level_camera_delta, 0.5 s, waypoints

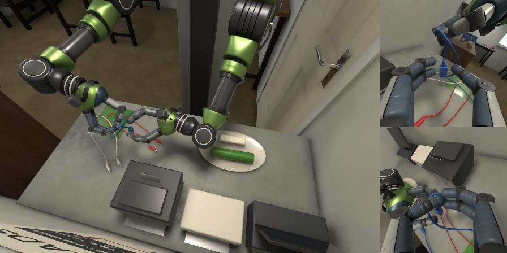R -216 444 282, 53 65 -55, -85 36 -40, 0, tips 0 -7 129, 12 5 131, -12 6 131. L -185 482 315, -98 12 -15, -18 -27 95, 28, tips 0 23 146, 12 -22 147, -12 -22 147. Base. Camera 635, 0 83 55, 100 0 0

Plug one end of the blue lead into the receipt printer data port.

R500500500500500500501t500505497i500496497m500495497 L498500501499498494488t500494500i500505500m500506500 B500500500
